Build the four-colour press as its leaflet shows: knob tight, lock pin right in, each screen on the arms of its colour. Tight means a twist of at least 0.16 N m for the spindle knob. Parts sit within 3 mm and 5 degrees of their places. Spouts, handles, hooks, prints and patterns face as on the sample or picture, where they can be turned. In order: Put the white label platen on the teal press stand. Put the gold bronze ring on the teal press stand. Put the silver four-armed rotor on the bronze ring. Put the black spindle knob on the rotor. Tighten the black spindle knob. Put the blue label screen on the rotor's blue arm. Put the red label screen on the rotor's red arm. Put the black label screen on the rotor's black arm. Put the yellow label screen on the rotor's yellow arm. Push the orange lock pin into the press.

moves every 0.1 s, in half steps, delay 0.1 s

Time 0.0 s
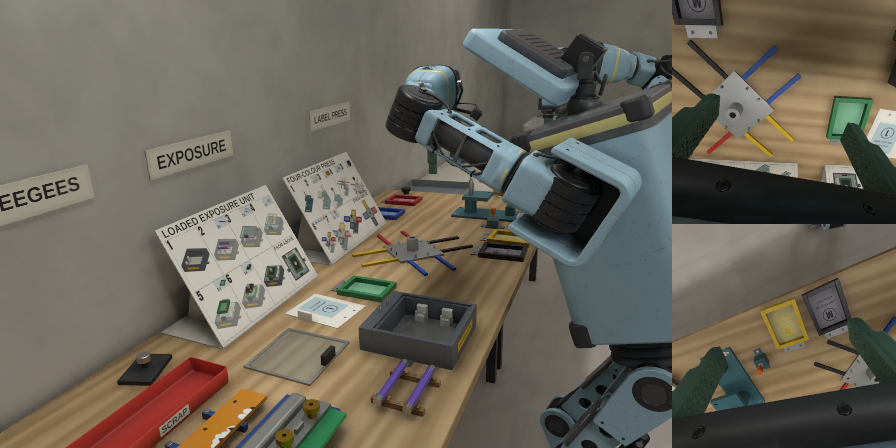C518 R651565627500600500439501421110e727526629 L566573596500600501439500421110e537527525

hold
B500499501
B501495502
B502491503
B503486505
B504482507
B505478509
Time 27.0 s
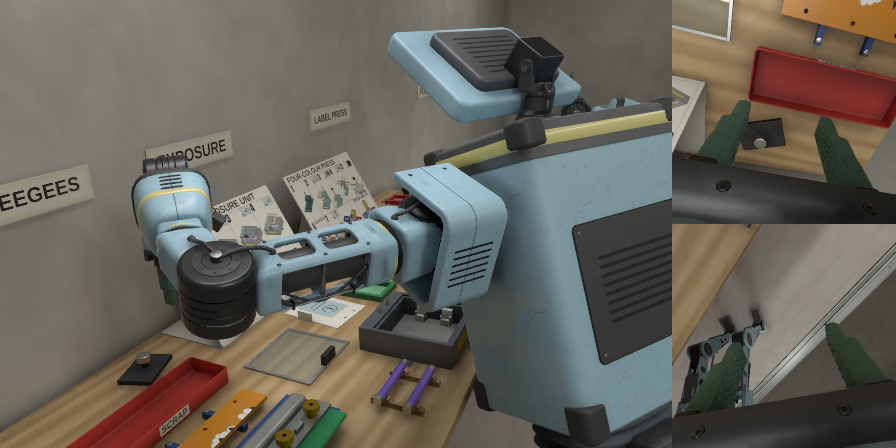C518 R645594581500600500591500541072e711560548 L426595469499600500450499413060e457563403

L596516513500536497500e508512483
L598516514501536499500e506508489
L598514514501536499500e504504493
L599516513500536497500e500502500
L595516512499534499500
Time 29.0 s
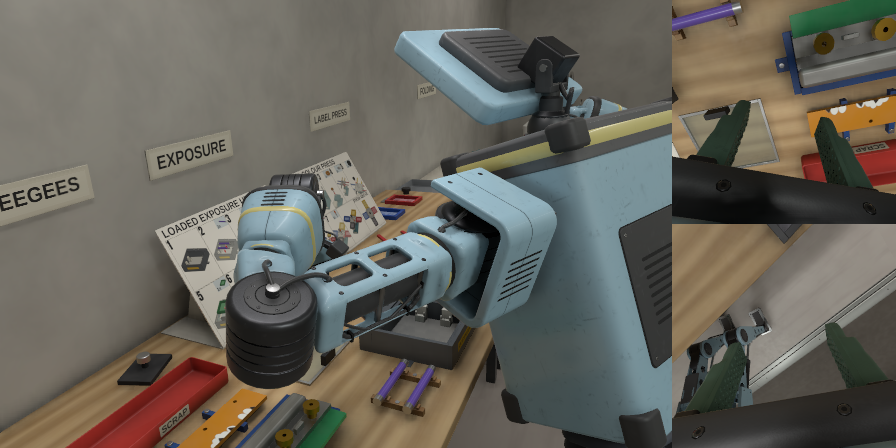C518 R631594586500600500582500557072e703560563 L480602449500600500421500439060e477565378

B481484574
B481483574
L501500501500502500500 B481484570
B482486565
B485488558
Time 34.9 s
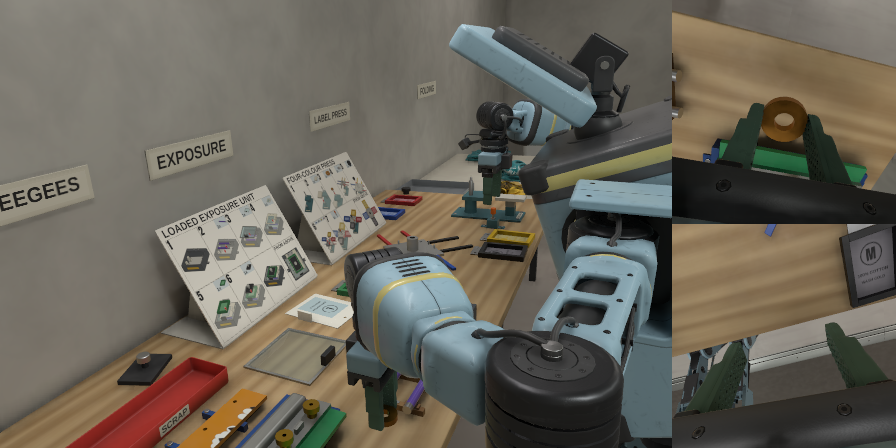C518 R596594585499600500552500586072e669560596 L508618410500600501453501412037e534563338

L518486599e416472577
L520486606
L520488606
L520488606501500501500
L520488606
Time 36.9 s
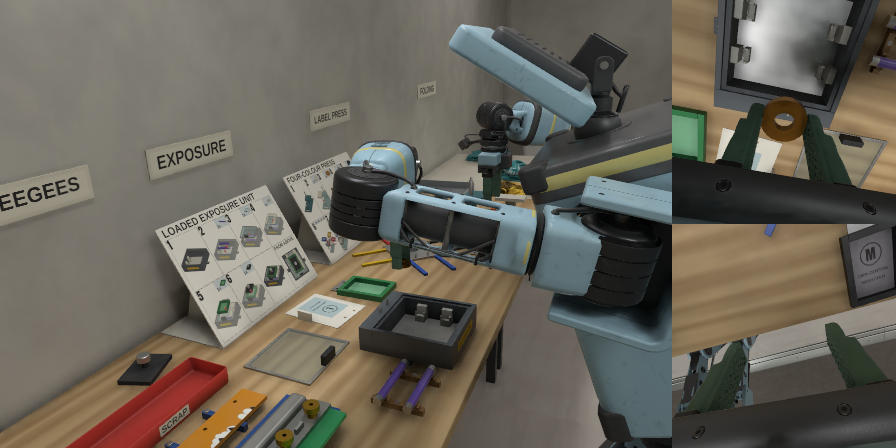C518 R596594586499600500552500586072e669561596 L527605513500600500452500412037e505548439

hold
hold
hold
B500498500
B500496500
B501494500
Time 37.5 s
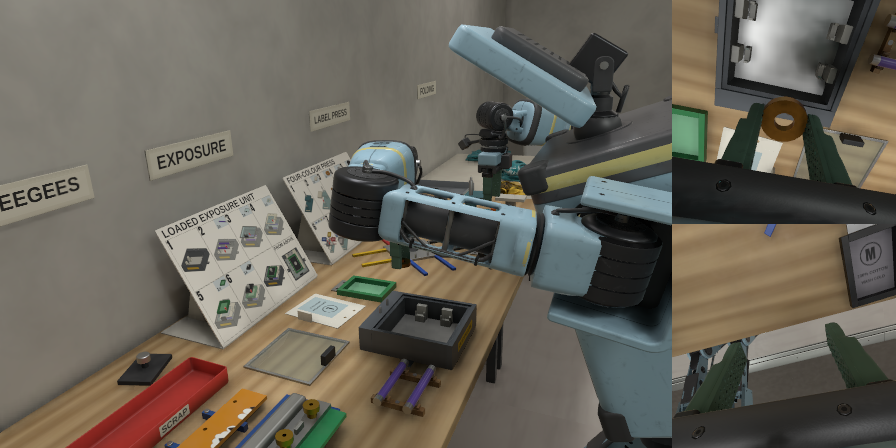C518 R597594586500600500552500586072e670561597 L527605514500600500452500412037e506548440

B501493500
B501491500
B501490500
B501488500
B501487500
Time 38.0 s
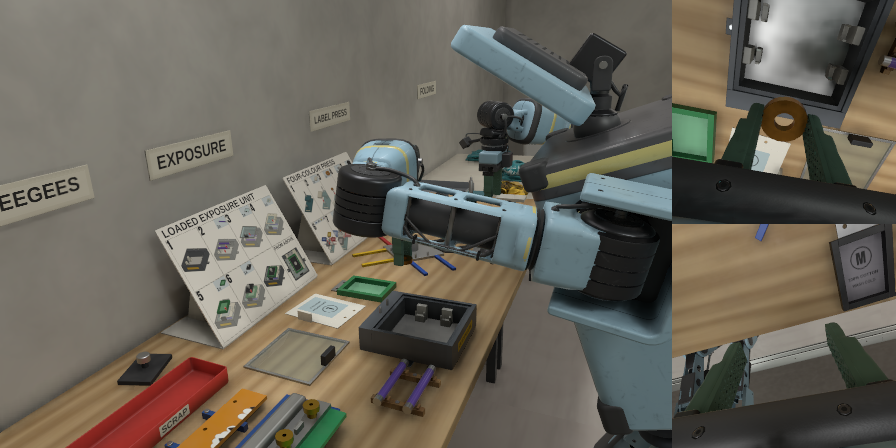C518 R598594590499600500552500586072e671561600 L528605518500600500452500412037e507548443

B501485500
B501484500
B502483500
B502481500
B502479500
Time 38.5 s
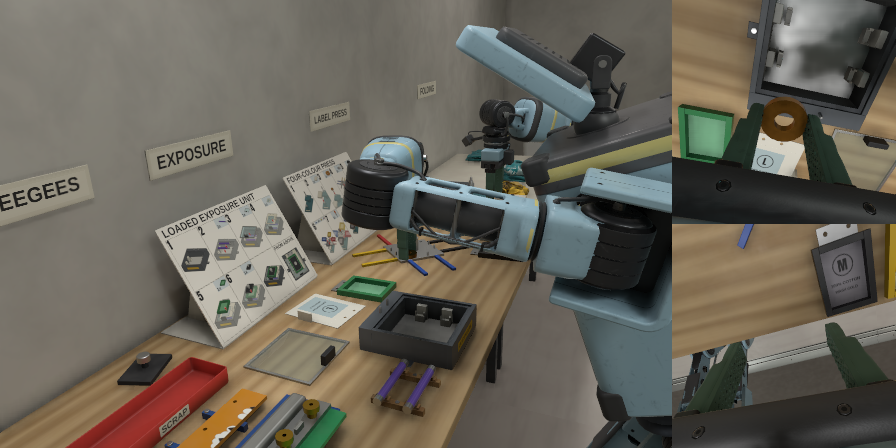C518 R602594598499600500552500586072e674561608 L532605526500600500452500412037e510548451

B502478500
B502477500
B502476500
B502474501
B502473501
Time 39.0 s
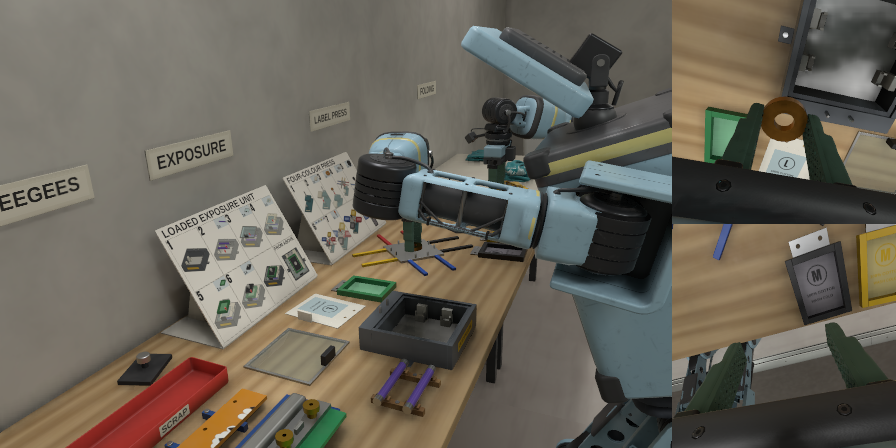C518 R607594610499600500552500586072e679561620 L537605538500600500452500412037e515548463

B502472500
B503471500
B503470500
B503469500
B503468500
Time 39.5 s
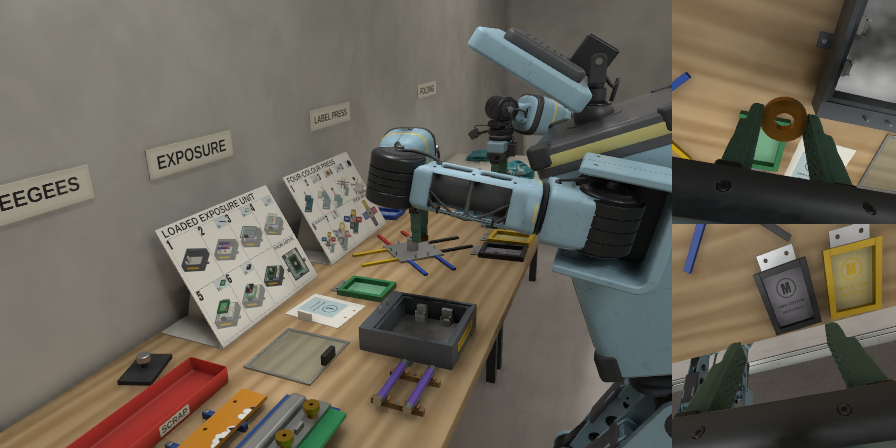C518 R613594625499600500551500586072e685561634 L543605553500600500453500412037e521548477

B503467500
B502466500
B503465500
B503464500
B503463500
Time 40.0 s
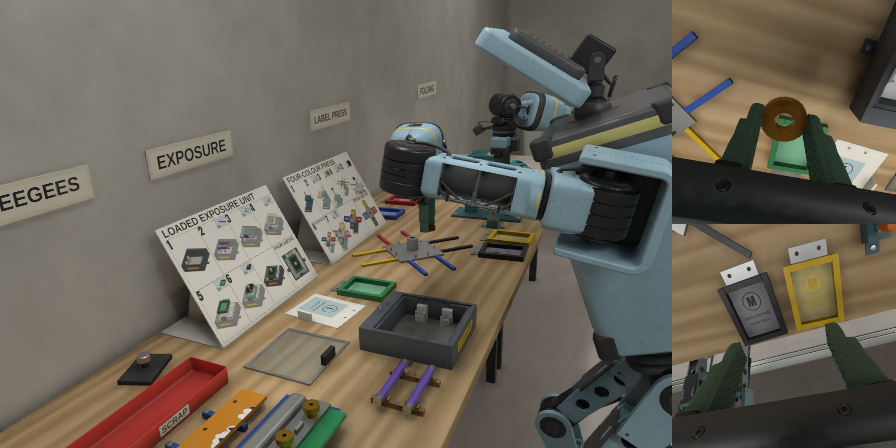C518 R620594642499600500551500586072e693561651 L551605570500600500453500412037e529548494

B503463501
B503463501
B504462500
B504461500
B503461500
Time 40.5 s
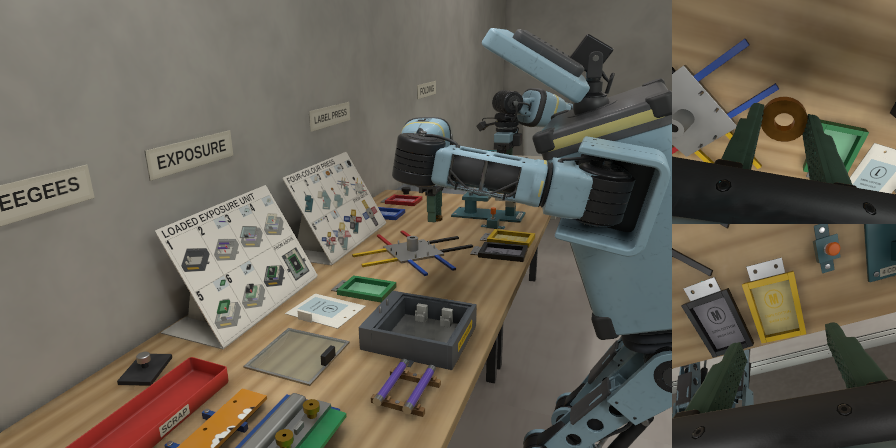C518 R628594662499600500551500586072e701561671 L559605589500600500453500412037e537548513

B503460500
B503460500
B504460500
B504460500
B504460501
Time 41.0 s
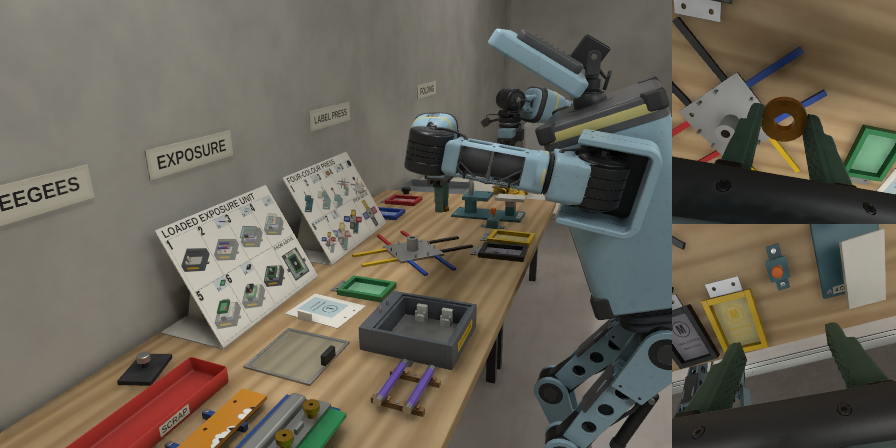C518 R637594682499600500551500586072e709561691 L567605610500600500453500412037e546548533

B503460501
B503459500
B503459500
B504460500
B504460500
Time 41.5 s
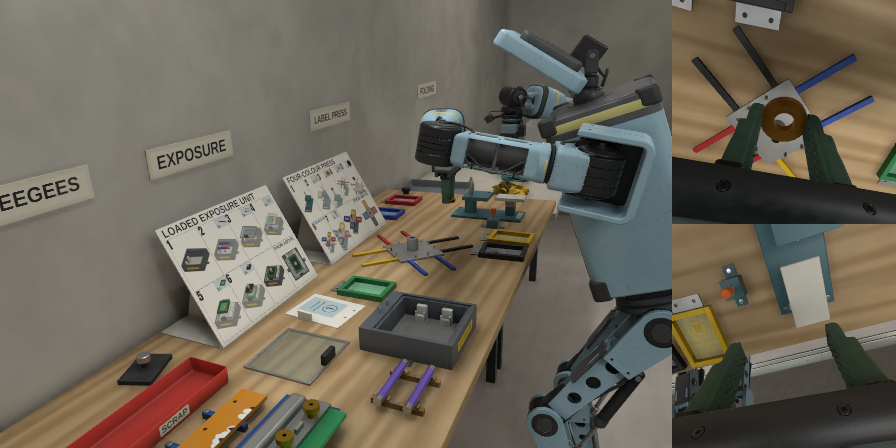C518 R646594703499600500551500586072e718561712 L576605630500600500453500412037e555548554

B504460500
B503461500
B503461500
B503461501
B503462501
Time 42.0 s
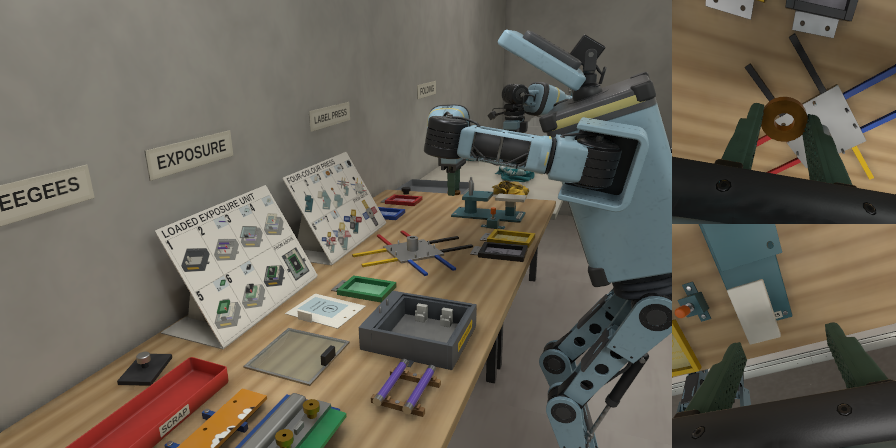C518 R655594725499600500551500586072e728561736 L586605652500600500453500412037e565548578

B504462500
B504463500
B503464500
B503464500
B503465500
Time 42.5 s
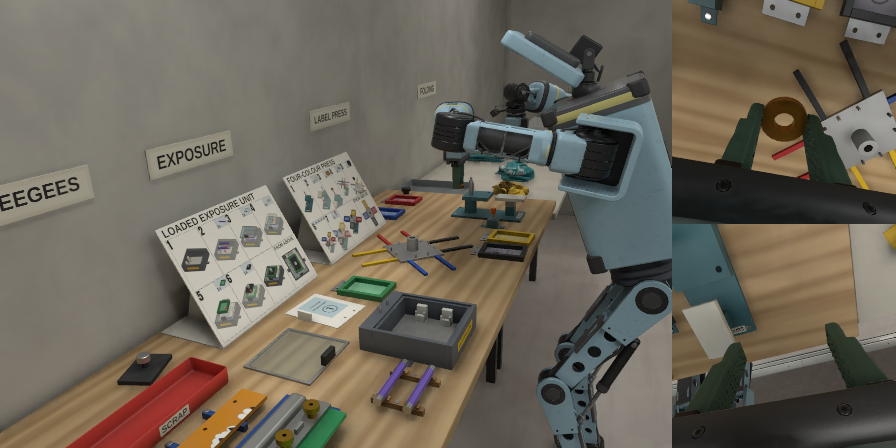C518 R662594742499600500551500586072e734561752 L593605670500600500453500412037e571548593

B503466500
B503467500
B503468500
B502469501
B502470501
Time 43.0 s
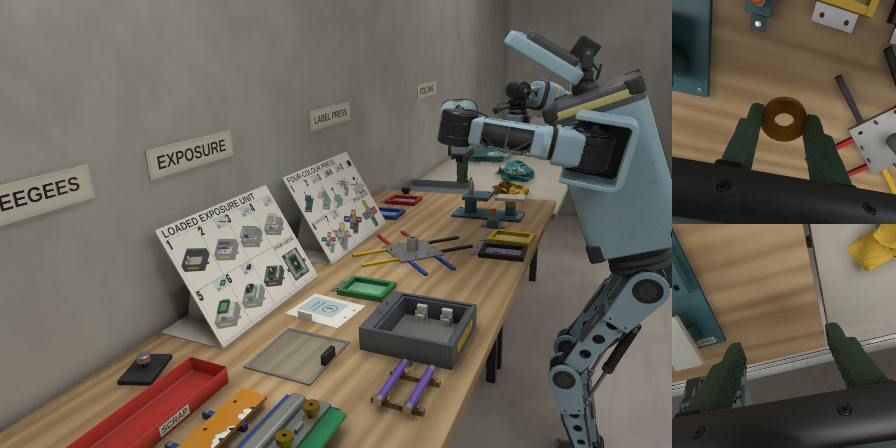C518 R669594759499600500551500586072e741561769 L600605687500600500453500412037e578548611

B503471500
B503472500
B502473500
B502474500
B502476500
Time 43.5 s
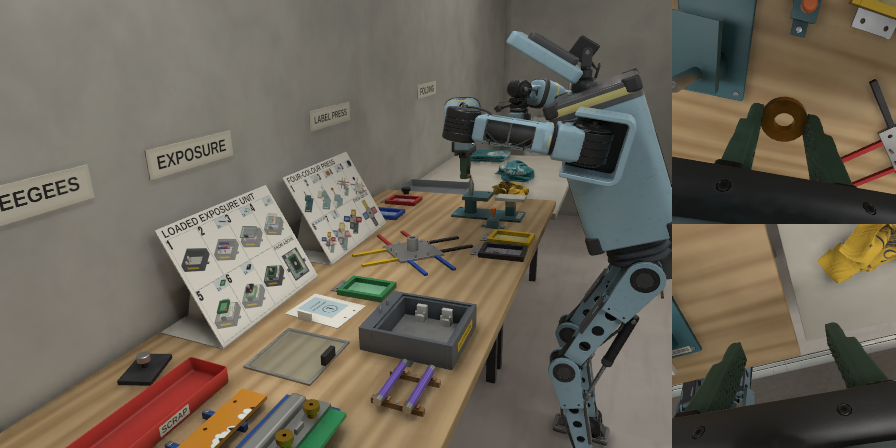C518 R676594775499600500551500586072e749561786 L606605702500600500453500412037e586548628

B502477500
B502478500
B502480500
B502481500
B501482500
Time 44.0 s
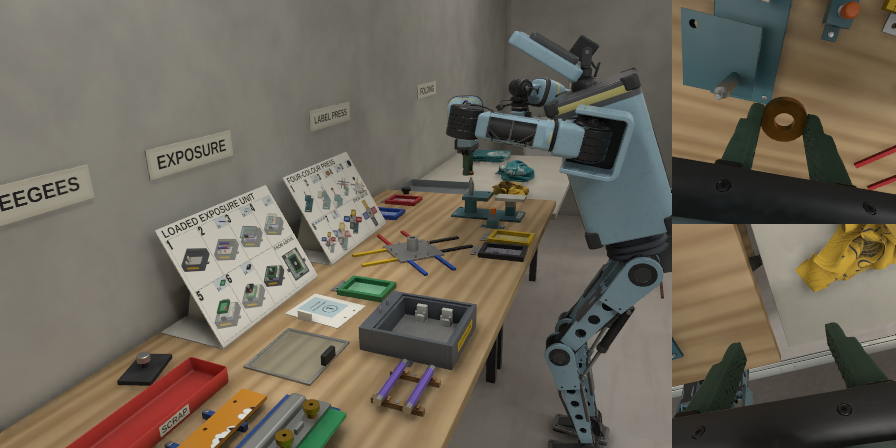C518 R680594785499600500551500586072e752561795 L611605712500600500453500412037e590548637

B501484500
L500500500 B501486500
B501487500
B501488500
B501490500
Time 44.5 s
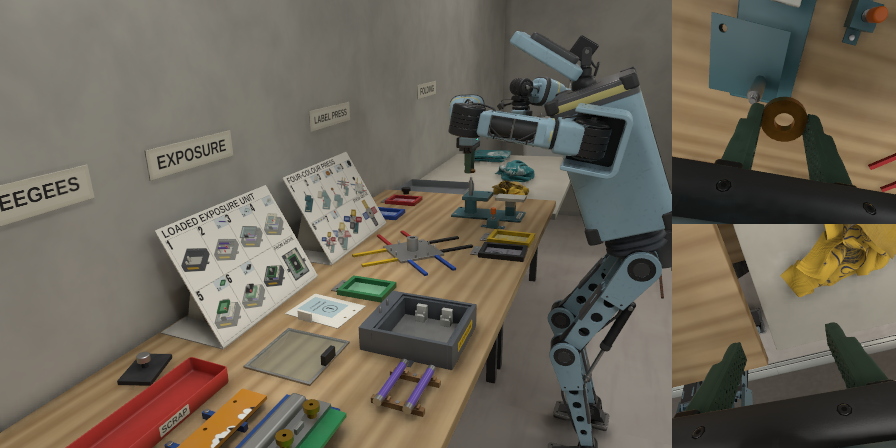C518 R683594793499600500551500586072e756561803 L614605720500600500453500412037e593548645

B501492500
B501493500
B501494500
B500496500
hold
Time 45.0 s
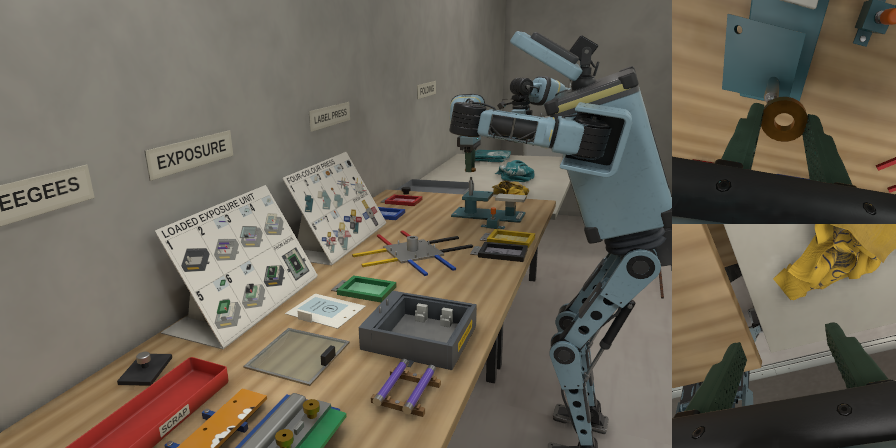C518 R685594797499600500551500586072e758561808 L615605724500600500453500412037e595548650

hold
hold
hold
hold
hold
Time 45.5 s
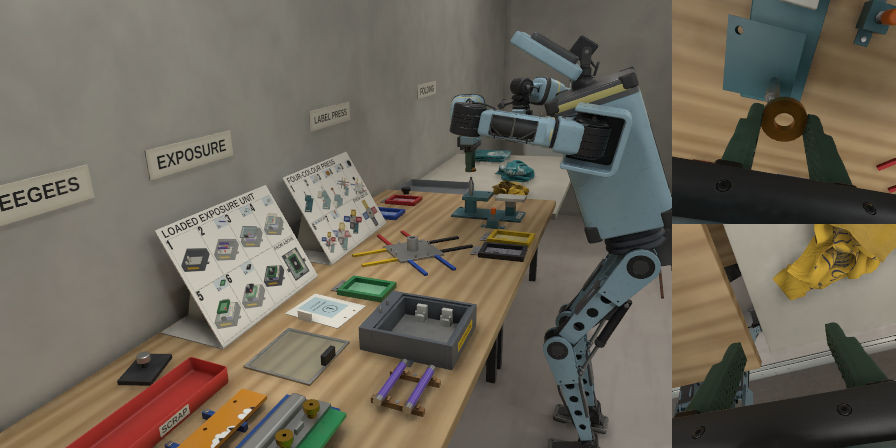C518 R685594797499600500551500586072e758561808 L615605724500600500453500412037e595548650

hold
L503506503
L507510507
L510512507
L510512507
